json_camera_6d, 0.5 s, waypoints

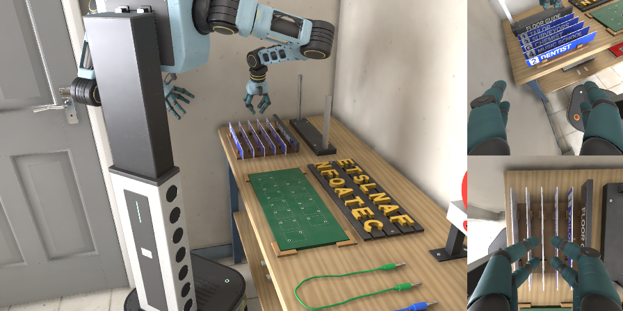R 92 -189 1504, 0 75 67, 98 -12 13, 16, tips 19 -16 131, 19 16 131, -19 16 131, -19 -16 131. L -203 -207 1573, 76 59 28, -18 60 -78, 112, tips 19 66 131, 19 -66 131, -19 -66 131, -19 66 131. Base. Camera 675, -5 -89 -45
{"right": {"position": [0.092, -0.189, 1.504], "rotation": [-0.178, -0.655, 0.734, 0.984, -0.122, 0.129], "gripper": 0.016, "thumb": [0.019, -0.016, 0.131], "index": [0.019, 0.016, 0.131], "middle": [-0.019, 0.016, 0.131], "ring": [-0.019, -0.016, 0.131]}, "left": {"position": [-0.203, -0.207, 1.573], "rotation": [0.629, -0.538, -0.561, -0.183, 0.599, -0.779], "gripper": 0.112, "thumb": [0.019, 0.066, 0.131], "index": [0.019, -0.066, 0.131], "middle": [-0.019, -0.066, 0.131], "ring": [-0.019, 0.066, 0.131]}, "base": [0.000, 0.000, 0.000]}

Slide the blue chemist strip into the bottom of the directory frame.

{"right": {"position": [0.089, -0.116, 1.537], "rotation": [-0.178, -0.656, 0.734, 0.984, -0.122, 0.130], "gripper": 0.015, "thumb": [0.019, -0.016, 0.131], "index": [0.019, 0.016, 0.131], "middle": [-0.019, 0.016, 0.131], "ring": [-0.019, -0.016, 0.131]}, "left": {"position": [-0.204, -0.207, 1.573], "rotation": [0.629, -0.538, -0.562, -0.183, 0.600, -0.779], "gripper": 0.112, "thumb": [0.019, 0.066, 0.131], "index": [0.019, -0.066, 0.131], "middle": [-0.019, -0.066, 0.131], "ring": [-0.019, 0.066, 0.131]}, "base": [0.000, 0.000, 0.000]}
